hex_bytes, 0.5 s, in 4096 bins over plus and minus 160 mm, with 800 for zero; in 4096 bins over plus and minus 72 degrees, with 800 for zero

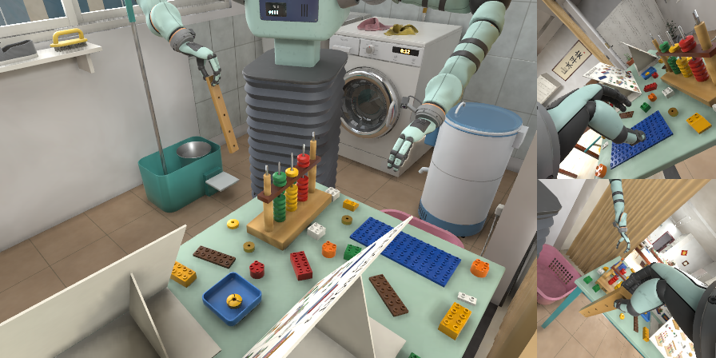R -161 318 965, 21 97 -10, 79 -23 -56, 7, tips 13 28 104, 20 47 105, 5 47 105. L 290 444 722, -28 94 -16, 56 30 77, 47, tips 13 -9 105, 20 -69 105, 5 -69 105. Base. Camera 1320, -1 55 83, 100 3 0

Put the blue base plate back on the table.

86C9D180D6F1832774FFF800800800800800800800800800B628FD3B57F08FA7815ED800800800800800800800800800800800800
